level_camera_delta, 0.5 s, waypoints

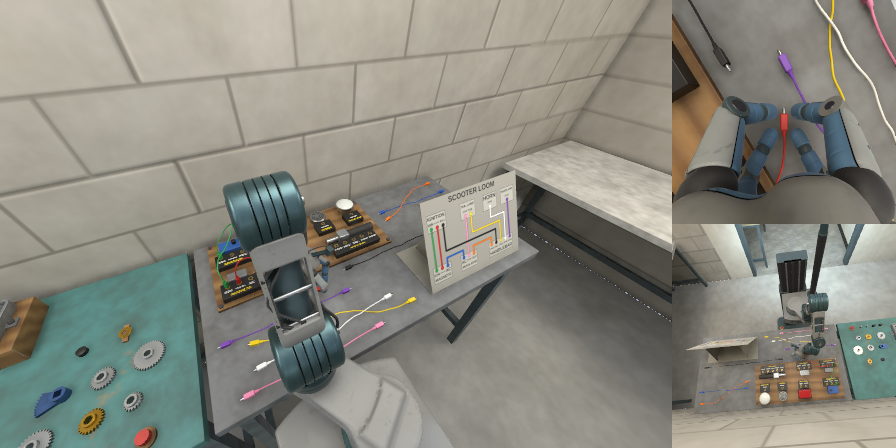R -57 670 451, 38 93 -1, -68 26 -69, 32, tips 0 -25 157, 26 0 157, 0 26 157, -26 0 157. Base. Head -28 42. Camera 1554, 0 67 74, 100 0 0

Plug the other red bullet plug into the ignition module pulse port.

R501512499500499500496t500503500i497500500m500494501r506500501 B500500500
